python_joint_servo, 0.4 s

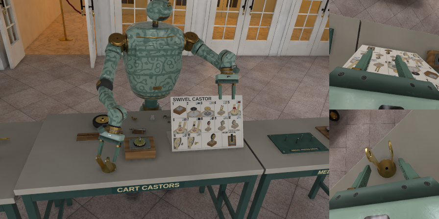R joints 53 23 -33 53 42 -88 -103, 646 -385 83, 37 -32 -87, -63 -78 2, 74. L joints 61 40 -37 101 92 -118 -113, 570 260 300, 49 -10 -87, -19 -98 0, 60. Torso joints 421. Base. Camera 1600 -437 902, -82 28 -50, 29 95 6
right.servo_j([0.924, 0.401, -0.579, 0.921, 0.726, -1.529, -1.803])
right.gripper.move(0.074)
left.servo_j([1.061, 0.701, -0.643, 1.767, 1.613, -2.059, -1.979])
left.gripper.move(0.060)
torso.move(0.421)
base.move(0.000, 0.000, 0.000)

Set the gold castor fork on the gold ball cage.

right.servo_j([1.009, 0.334, -0.635, 0.615, 0.659, -1.270, -1.932])
